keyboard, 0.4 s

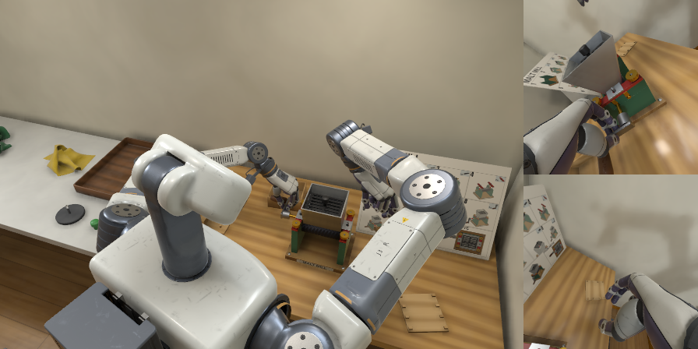R 281 754 776, 0 100 0, 83 0 -55, 35, tips 15 22 125, 24 72 125, 6 72 126, -10 41 66, -21 39 60. L 50 946 992, 1 100 0, -95 1 31, 0, tips 16 -39 124, 25 -53 125, 7 -54 125, -10 -43 56, -22 -42 51. Base. Camera 1780, -2 63 78, 100 3 0

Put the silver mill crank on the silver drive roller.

R> x1 L> d3 s1 k1 l2
